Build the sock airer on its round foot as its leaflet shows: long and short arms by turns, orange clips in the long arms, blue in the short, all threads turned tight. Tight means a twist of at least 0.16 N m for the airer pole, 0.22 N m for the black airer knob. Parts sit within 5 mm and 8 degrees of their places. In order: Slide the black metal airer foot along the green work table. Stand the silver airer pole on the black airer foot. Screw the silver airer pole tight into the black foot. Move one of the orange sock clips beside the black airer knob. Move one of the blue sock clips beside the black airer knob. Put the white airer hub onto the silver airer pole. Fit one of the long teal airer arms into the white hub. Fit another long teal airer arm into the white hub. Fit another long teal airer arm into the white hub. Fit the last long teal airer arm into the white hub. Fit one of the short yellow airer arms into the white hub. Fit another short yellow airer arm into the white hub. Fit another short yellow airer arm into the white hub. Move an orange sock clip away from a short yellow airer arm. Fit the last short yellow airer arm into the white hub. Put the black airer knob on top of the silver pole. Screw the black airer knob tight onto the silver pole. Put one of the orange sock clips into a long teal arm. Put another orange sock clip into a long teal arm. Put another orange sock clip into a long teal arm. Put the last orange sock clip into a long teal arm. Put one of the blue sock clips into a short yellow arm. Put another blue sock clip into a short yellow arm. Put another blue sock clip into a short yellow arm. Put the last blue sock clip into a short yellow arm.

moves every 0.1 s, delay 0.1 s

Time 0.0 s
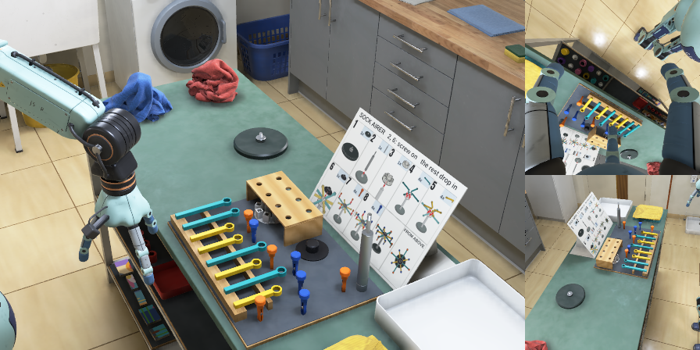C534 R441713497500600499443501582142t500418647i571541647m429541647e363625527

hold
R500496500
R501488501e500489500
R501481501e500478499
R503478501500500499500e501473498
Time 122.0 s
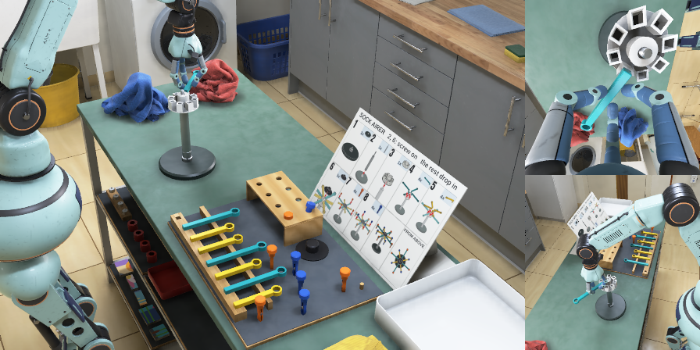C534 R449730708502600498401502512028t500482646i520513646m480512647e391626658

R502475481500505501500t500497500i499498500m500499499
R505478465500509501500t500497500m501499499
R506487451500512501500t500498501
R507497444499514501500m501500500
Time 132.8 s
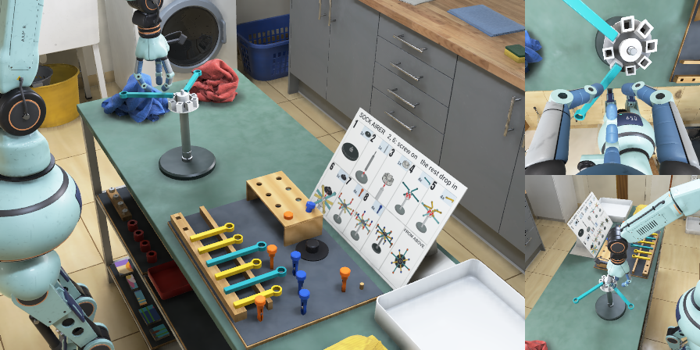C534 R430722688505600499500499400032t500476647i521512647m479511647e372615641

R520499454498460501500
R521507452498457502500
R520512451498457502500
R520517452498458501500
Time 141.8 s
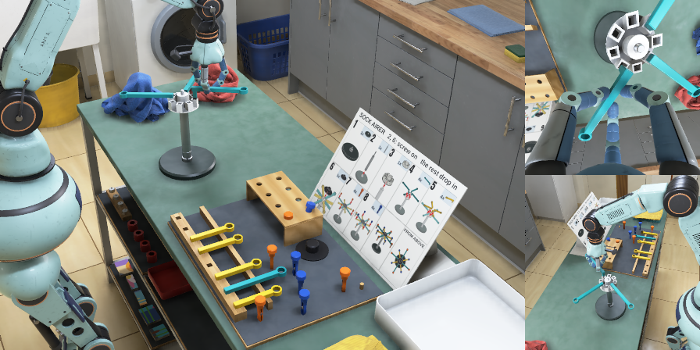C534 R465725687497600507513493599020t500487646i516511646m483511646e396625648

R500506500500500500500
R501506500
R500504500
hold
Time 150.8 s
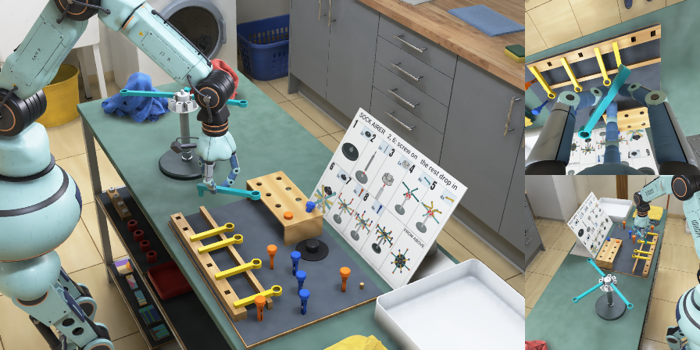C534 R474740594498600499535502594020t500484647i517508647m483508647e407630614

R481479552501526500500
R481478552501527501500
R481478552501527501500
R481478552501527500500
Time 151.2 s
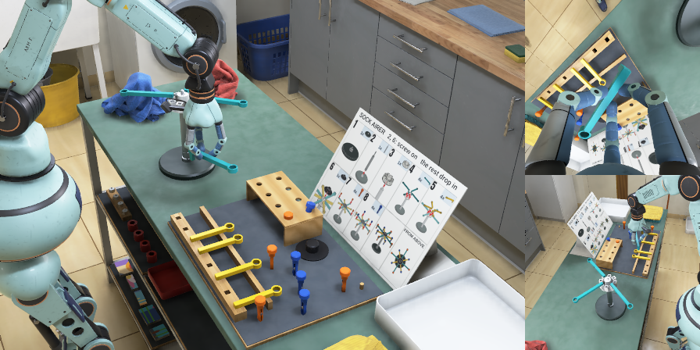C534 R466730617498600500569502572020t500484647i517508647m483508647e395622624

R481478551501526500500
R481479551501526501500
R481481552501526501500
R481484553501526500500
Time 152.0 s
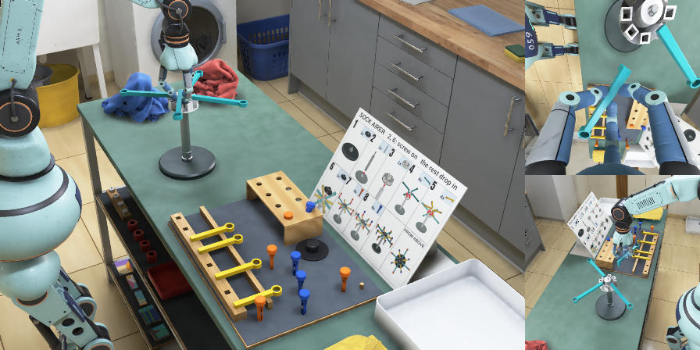C534 R448716662500600501600500500020t500484647i517508647m483508647e376615634

R490514527502513500500
R496519512
R499514504501501500500
hold
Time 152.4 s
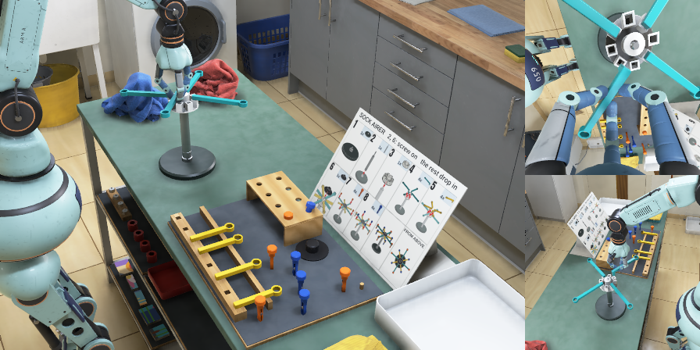C534 R445723671500600502599500484020t500484647i517508647m483508647e377615638

R500500500
hold
hold
R500501500
R499502500
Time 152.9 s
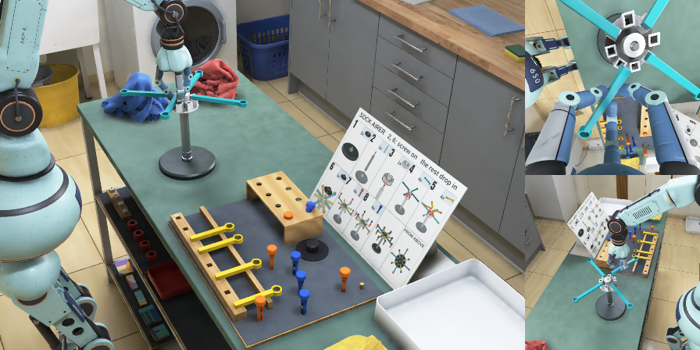C534 R445723671501600503599500484020t500484647i517508647m483508647e377616638

R498502500499501500500
R497502501
R498504501
R500506500500500499500
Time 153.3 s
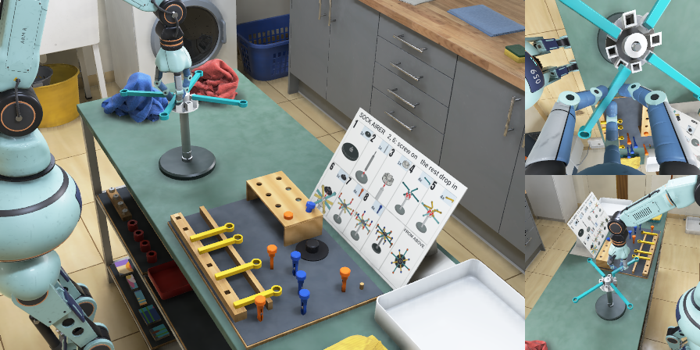C534 R444724672501600502599500483020t500484647i517508647m483508647e377616638

R501507499
R500506500
R500504500
hold
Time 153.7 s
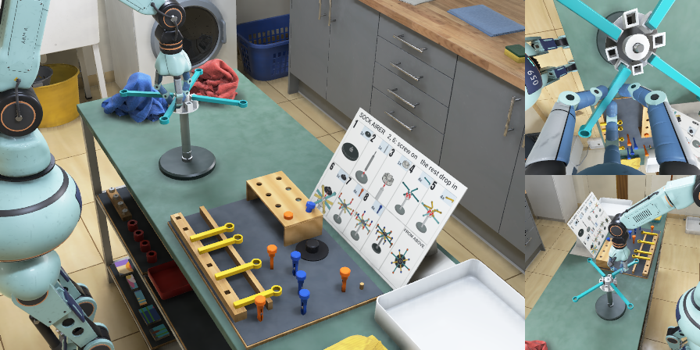C534 R444726672502600502599499483020t500484647i517508647m483508647e378616638

hold
hold
R500505499501500500500
R499509499502500500500
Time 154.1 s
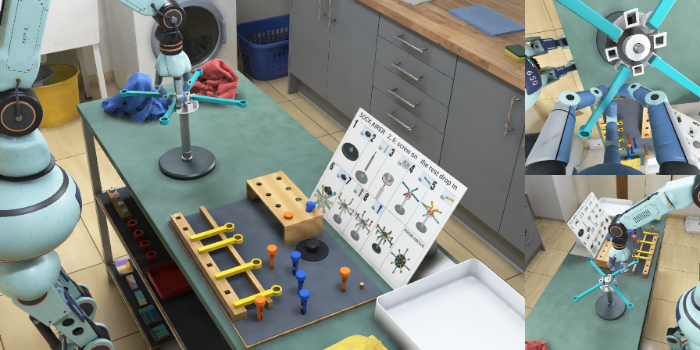C534 R444727672502600502599499483020t500484647i517508647m483508647e378616639

R499510499502500500500
R500508500
R500505500
hold
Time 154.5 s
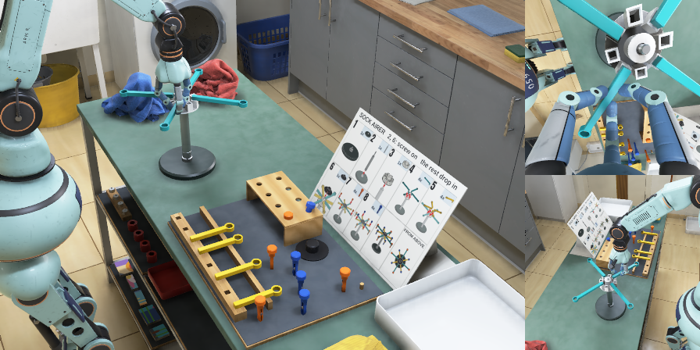C534 R444731671502600504599499483020t500484647i517508647m483508647e380616639

R500500500
hold
Rt500507497i500501500m500501500
Rt500502499
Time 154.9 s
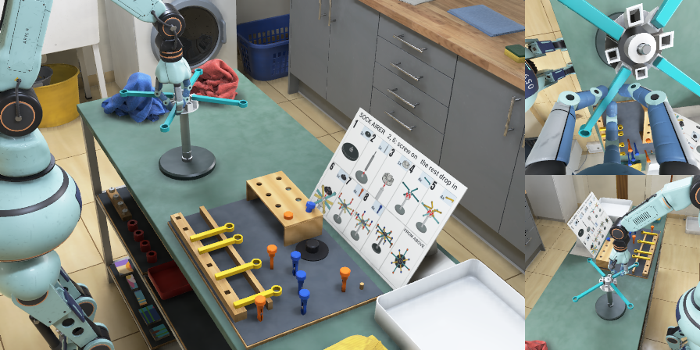C534 R444731671502600504599499483020t500484647i516508647m483508647e380617639

Rt500499500i501500500m499500500
Rt500496500i503500500m497500500
R500498500t500494500i505501500m495501500
R500488500t500494500i505502500m496502500
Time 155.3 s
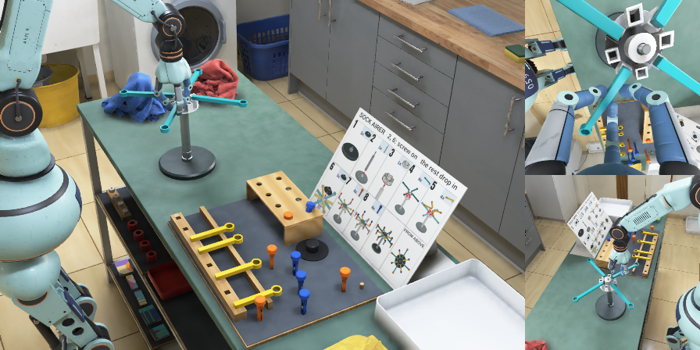C534 R444731671502600504599499483024t500482647i518510647m482510647e380617639

R501479497499499501500i502501500m499501499
R504477485499490501500t500498500i500501500
R509481471499479501500i499500500
R514491458499470500500
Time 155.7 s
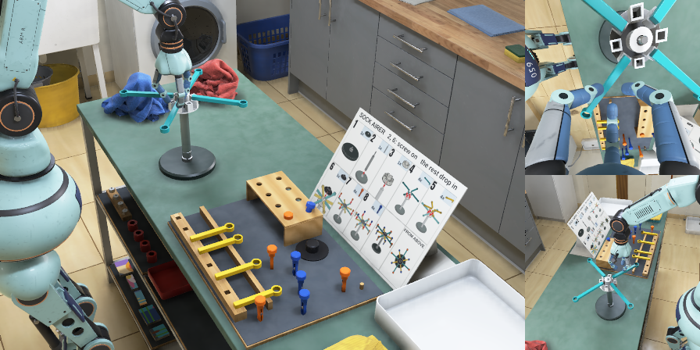C534 R445723667501600503600500494031t500477647i521512647m480511647e377615637

R516502450499465500500
R516510447499463500500
R516516448499461500500
R515523450498461500500
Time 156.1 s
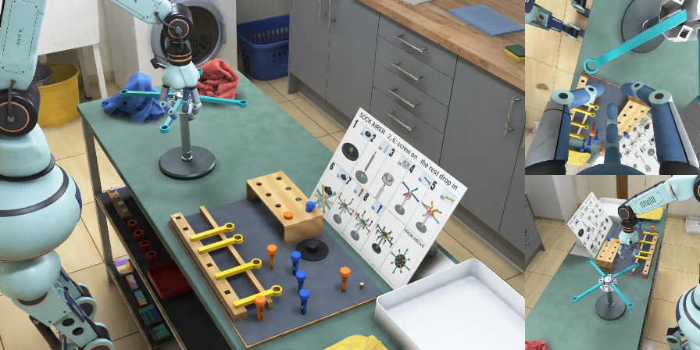C534 R452724645498600503589500545031t500477647i520511647m480511647e379615633

R514529453498461500500
R513534456499461500500
R513537459500462500500
R513539460499462500500
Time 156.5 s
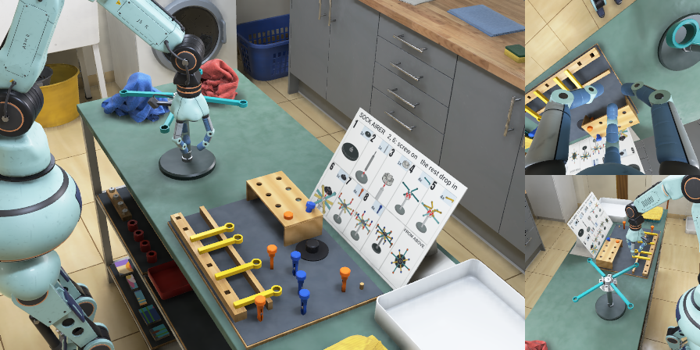C534 R458737625496600501549501587031t500477647i520511647m480511646e390619629

R513539460499463500500
R512540460500462500500
R512539461500463500500
R511540463500464500500
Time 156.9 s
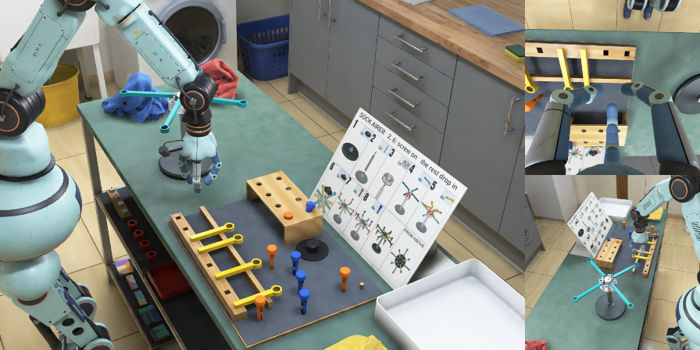C534 R463754608495600500494500600031t500477647i520511647m480511646e405628622

R510540467500466501500
R507536478499478501500
R504528490498492500500
R501516497
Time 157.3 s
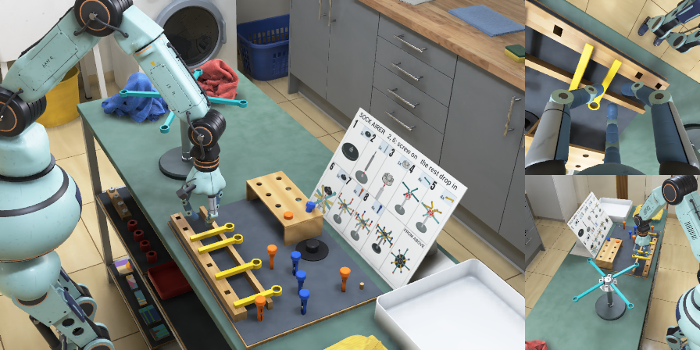C534 R467769596493600498456499590031t500477647i520511647m480511646e417639614

hold
hold
hold
hold
R501506499
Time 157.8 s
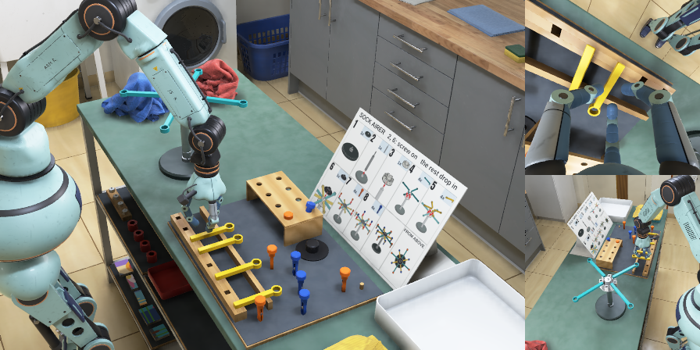C534 R467772596494600497455500589031t500477647i520511647m480511646e419641613

R501512499
R501514499
R500512500
R500508500
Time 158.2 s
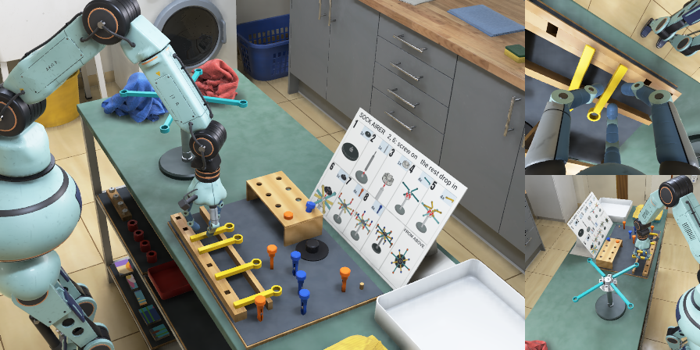C534 R467776595494600497455500589031t500477647i520511647m480511646e421644613

R500505500
R500503500
hold
hold
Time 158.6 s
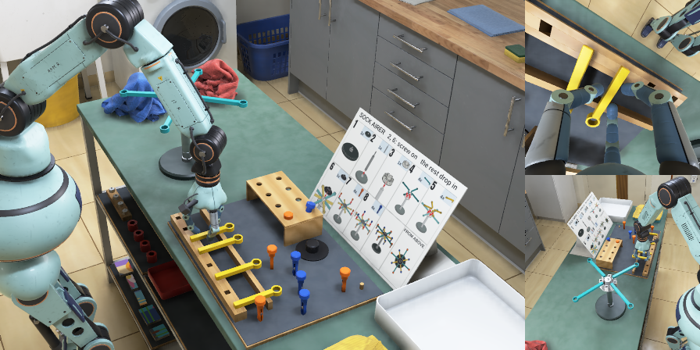C534 R467779595494600497455500589031t500477647i520511647m480511646e423645612

hold
Rt500506501i496498500m504498500
Rt500509498
Rt500510498
Rt500511496
Rt500510497
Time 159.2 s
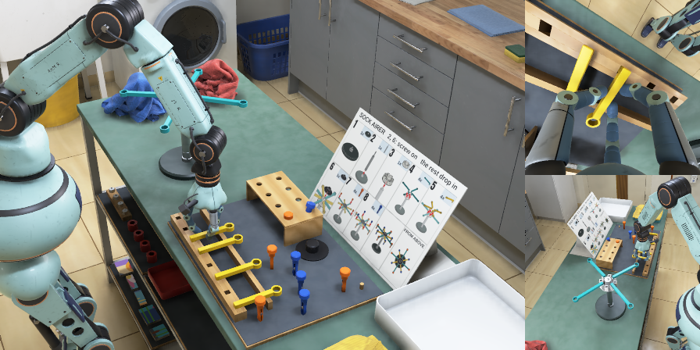C534 R467779595494600497455500589022t500483646i517510647m483510647e423645612

Rt500510497i498498499m502498500
Rt500510496i497496498m502495499
Ri497495497m503493498
Rt500510495i497494497m503491497
Ri497493497m503490497
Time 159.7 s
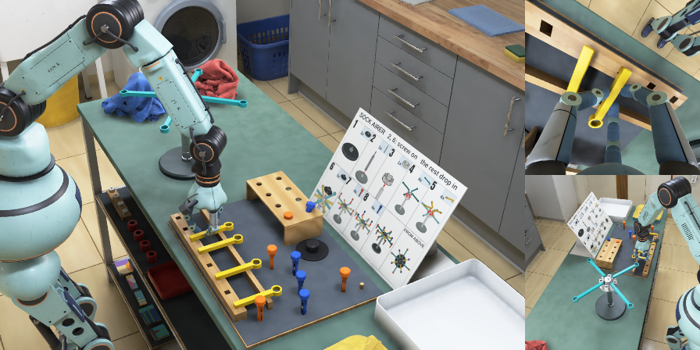C534 R467778595494600497455500589020t500487646i517511647m483512647e423645612

hold
hold
R500489500
R499477501500500499500
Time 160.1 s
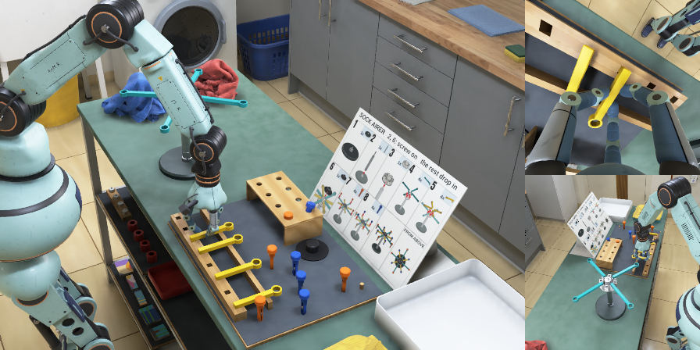C534 R467779595494600497455500589020t500486646i517510646m483511647e423645612

R498469504500499499500
R497466509500496500500
R496460518501489500500
R492455527501482500500
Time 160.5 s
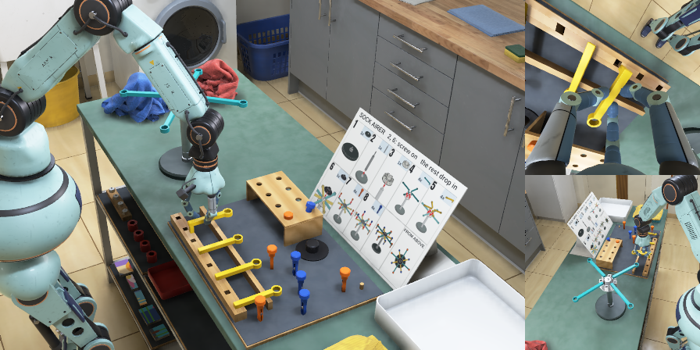C534 R467766597495600496453501588020t500486646i517511646m483510647e415637615

R490451533501479500500
R489450535502478501500
R490450535502477501500
R490451535501478500500
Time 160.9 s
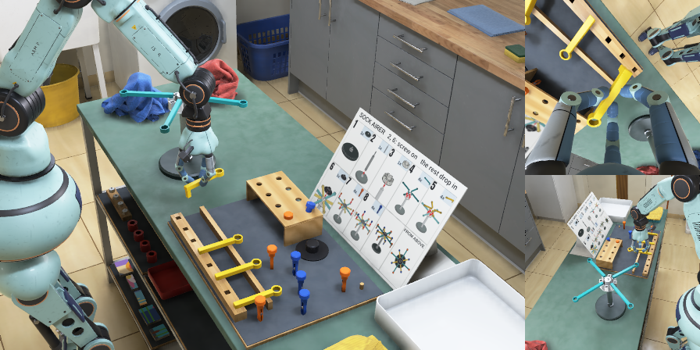C534 R463745611497600497429500570020t500486646i517511646m483510647e400625623

R489453538501478500500
R487457542502477501500
R486465548502476501500
R485474553501476501500
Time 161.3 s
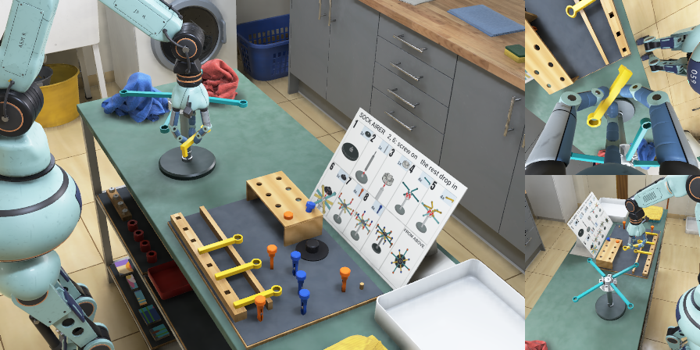C534 R458725627498600497410500543020t500486646i517511646m483510647e384617629

R484484557501477501500
R484492559501478500500
R483496560501478500500
R483498560502478501500
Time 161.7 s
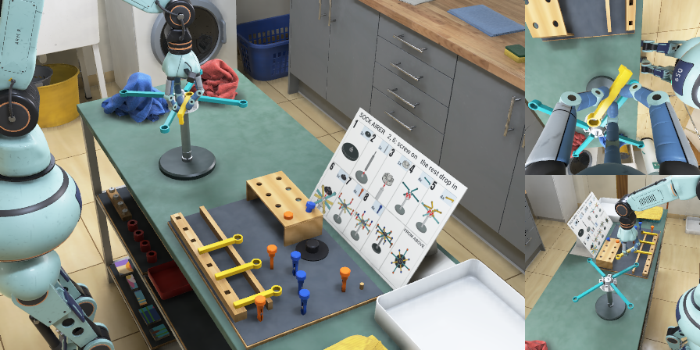C534 R451717651499600496400500509020t500486646i517511646m483510647e376615634

R483499560502478501500
R483500560501478500500
R482501561501478500500
R483502560501478500500
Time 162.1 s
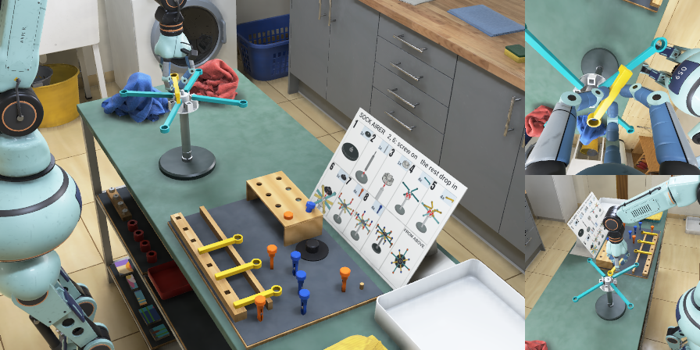C534 R443716677500600497403499475020t500486646i517511646m483510647e376615639

R484503555502479500500
R486507548502481500500
R491515532501488500500
R497520515
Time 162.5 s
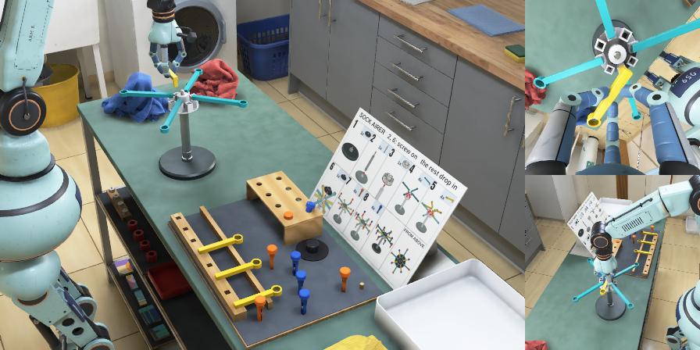C534 R436717701501600497415500447020t500486646i517511646m483510647e378618648

R500515504
hold
hold
hold
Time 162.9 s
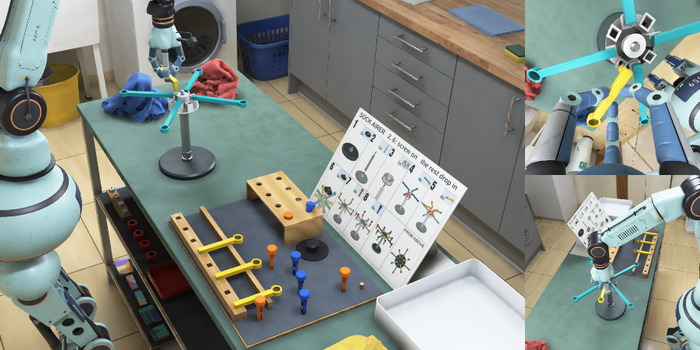C534 R435723705501600498417500444020t500486646i517511646m483510647e380619651

hold
R501501501500499501500
R501502501500498502500
R502503501499498503500
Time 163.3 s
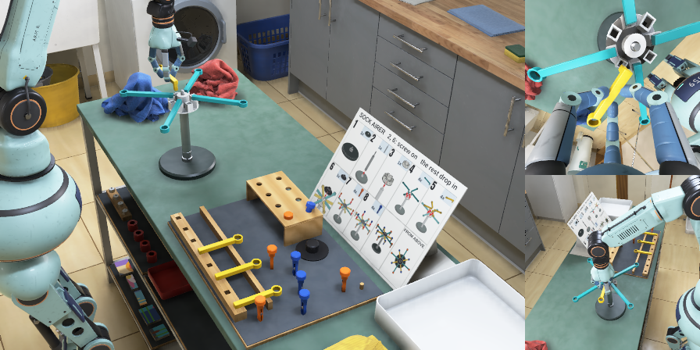C534 R435723705501600498418500443020t500486646i517511646m483510647e381620651

R502503500
R501504500500499501500
R500506500
R500507500
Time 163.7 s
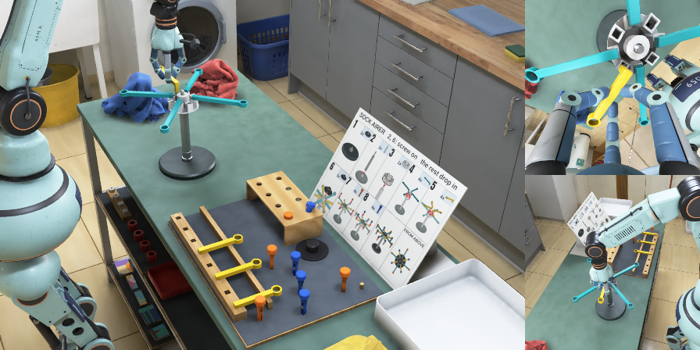C534 R436725705498600497419497441020t500486646i517511646m483510647e382621653

R500506500
R500504500
Ri500498501m501499499
Ri500497501
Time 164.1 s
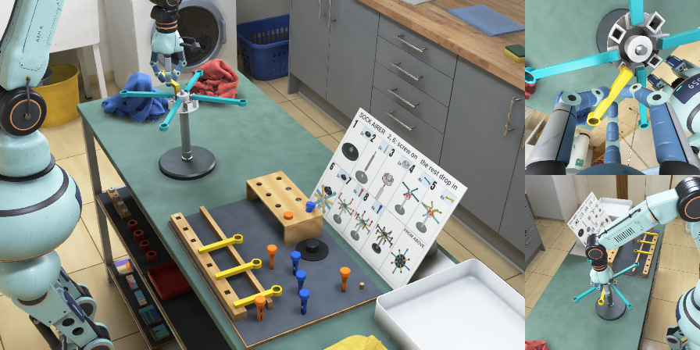C534 R436727705498600497419497441019t500486646i516511646m483510647e383621653

Ri500495501m502498499
Ri499492500m502494498
R500501500i497491498m503491497
R500505500498500500500i496490497m504490497
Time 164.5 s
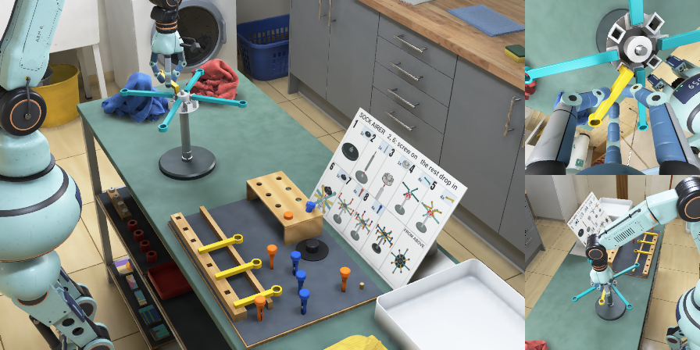C534 R436727705498600497419497441020t500488646i517513648m483513647e383621653

R499509501497500500500
R500510501
R500508500
R500504499
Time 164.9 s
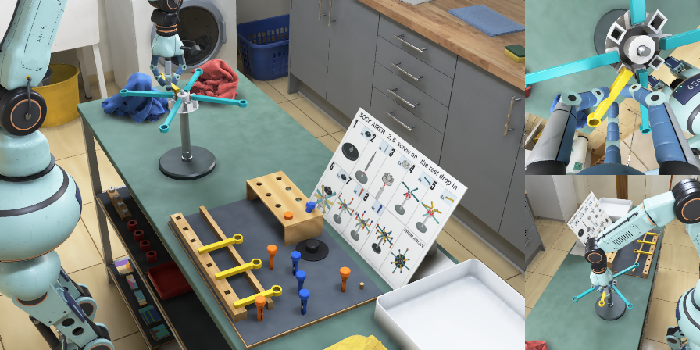C534 R436730705498600494419495441019t500487646i516511648m483511647e385622655

hold
hold
R500501500500501500500t500507497i500499500m500499500
Rt500502499
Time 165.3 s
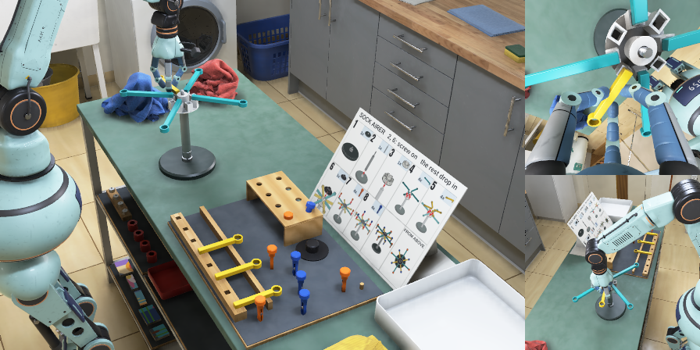C534 R436731705498600494419495441019t500487646i516511647m483511647e385623655

Rt500499500i501501500m499500500
R500498500t500496500i503501500m497501500
R500489499500499500500t500493500i505502500m495502500
R501478496500500500500t500492500i505501499m495502499
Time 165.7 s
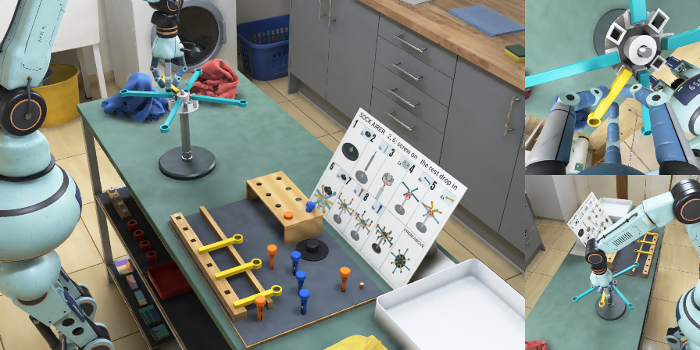C534 R436730705498600494419495442024t500484646i518512648m481512647e385623655

R505475484500506500500i502499499m498500499
R510478469500512500500t500497500m501498499
R514487456500516500500i499499500m502498500
R516496447500520500500
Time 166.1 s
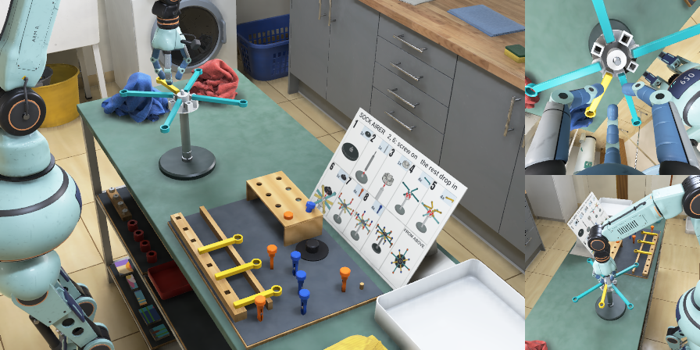C534 R439721695498600495412496452032t500477646i521512647m479512646e381619649

R517500444499521500500
R518501443499521499500
R518503443498521499500
R517505444498521500500
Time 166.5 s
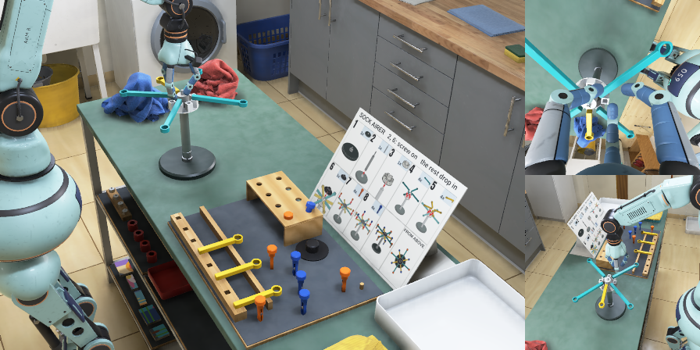C534 R446721671497600496402496481030t500477646i520512647m480512647e379617640

R518507443499521499500
R518509444498522499500
R517515445498522499500
R517521447498522499500
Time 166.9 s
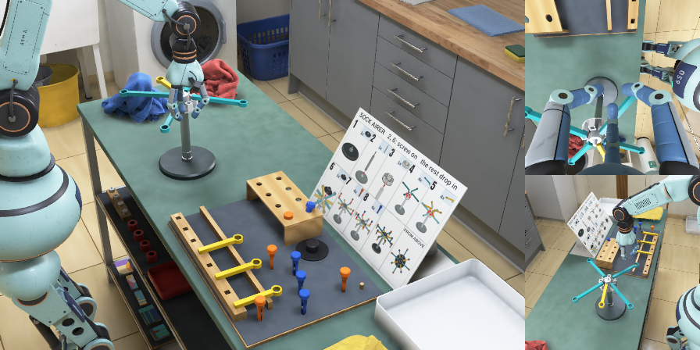C534 R454724646496600496401496514030t500477646i520512647m480512647e382617634

R516527449498522500500
R516531452498521499500
R515534453498521499500
R515536452498521499500
